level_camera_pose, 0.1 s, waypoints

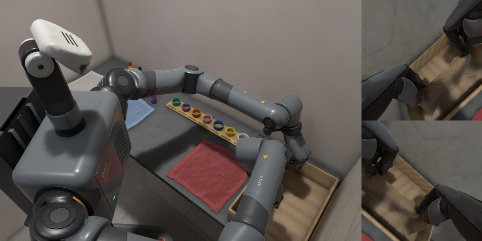R 228 798 419, -15 98 12, 79 19 -58, 0, tips 13 52 118, 24 48 121, 6 61 126, -13 52 121. L 334 799 545, -15 98 13, -67 -20 71, 0, tips 18 -44 121, 25 -59 126, 6 -56 124, -13 -50 121. Base. Camera 933, -3 72 69, 100 4 0
R557700355485598512579519442000t500500500i500500500m500500500r500500500 L584700386485598513433480571000t500500500i500500500m500500500r500500500 B500500500

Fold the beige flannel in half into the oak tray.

R560703353487599510580517442000t509526484i499487492m500485492r500499500 L587703384484598514433479571000t505467480i498528487m500511494
